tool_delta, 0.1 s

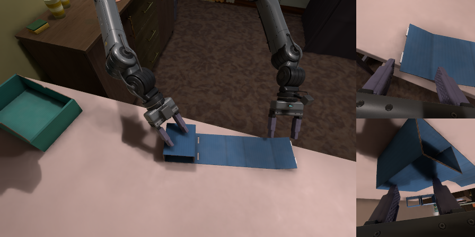R -7 554 284, 51 71 -49, 70 0 72, 60. L 378 609 315, -5 65 -76, -100 0 7, 73. Base. Camera 641, 0 84 54, 100 0 0

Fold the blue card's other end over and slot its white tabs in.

R512502504 L496504510498500498500
